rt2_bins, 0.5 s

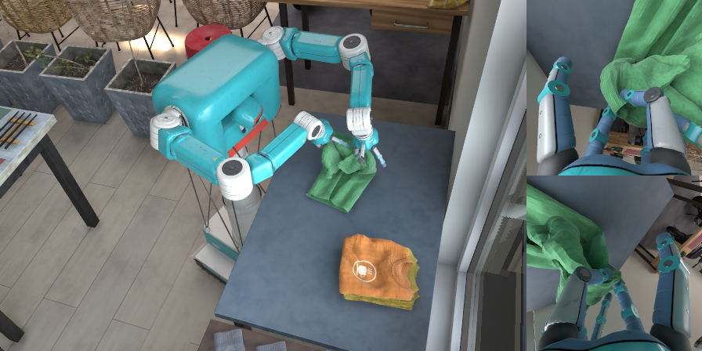R 380 122 182, -10 64 -77, 3 77 64, 0, tips 0 -12 121, 76 0 122, 0 1 125, -75 0 122. L 518 162 158, -3 37 -93, -35 -87 -33, 1, tips 0 20 120, 76 0 122, 0 5 121, -83 0 119. Base. Camera 1098 -881 1369, -49 46 -74, 77 63 -12

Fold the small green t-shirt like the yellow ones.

0 134 134 127 128 128 128 255 128 128 128 128 128 128 128 128 128 128 128 128 133 133 127 128 128 128 255 128 128 128 128 128 128 128 128 128 128 128 128 128 128 128
